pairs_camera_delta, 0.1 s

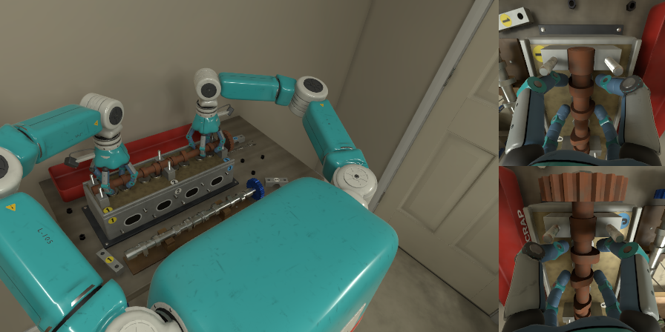R -137 -58 979, -11 76 64, -8 64 -77, 49, tips 0 -31 123, 33 0 123, 0 32 124, -32 0 123. L -350 42 822, -13 76 64, -99 -15 -2, 51, tips 0 32 123, 32 0 124, 0 -32 123, -34 0 124. Base. Camera 732, 12 -76 -64

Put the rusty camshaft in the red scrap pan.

R: position x=+0 y=+0 z=+0 grip=-10 thumb thumb_x=+0 thumb_y=+7 thumb_z=+0 index index_x=+1 index_y=+0 index_z=+0 middle middle_x=+0 middle_y=-3 middle_z=+0 ring ring_x=+7 ring_y=+0 ring_z=+0 | L: position x=+0 y=+0 z=+0 grip=-10 thumb thumb_x=+0 thumb_y=-6 thumb_z=+0 index index_x=-1 index_y=+0 index_z=-1 middle middle_x=+0 middle_y=+6 middle_z=+0 ring ring_x=+0 ring_y=+0 ring_z=-1 | base forward=+0 left=+0 turn_left=+0.0
